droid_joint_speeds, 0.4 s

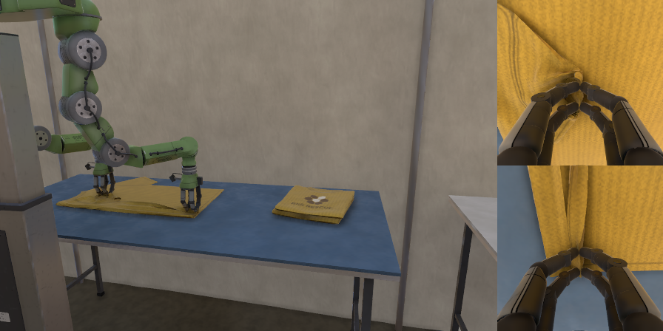R joints 35 -9 25 75 145 109 114, 376 -401 26, 0 0 -100, 100 -7 0, 0, tips 18 -9 147, 18 6 147, -18 8 147, -18 -7 147. L joints -15 10 20 56 148 103 -21, 510 81 28, 0 0 -100, 100 -6 0, 0, tips 19 6 147, 18 -8 147, -18 -9 147, -18 6 147. Torso joints 827. Base. Camera -923 -918 548, 95 20 -24, 20 -98 -2

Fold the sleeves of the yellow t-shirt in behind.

[-0.01, 0.02, -0.01, -0.01, 0.00, -0.01, 0.02, 1.00, 0.000, 0.000, 0.000, 0.000, 0.000, 0.000, 0.000, 0.000, 0.000, 0.000, 0.000, 0.000, 0.00, 0.03, -0.02, -0.03, 0.01, -0.02, 0.01, 1.00, 0.000, 0.000, 0.000, 0.000, 0.000, 0.000, 0.000, 0.000, 0.000, 0.000, 0.000, 0.000, 0.000, 0.000, 0.000, 0.000]
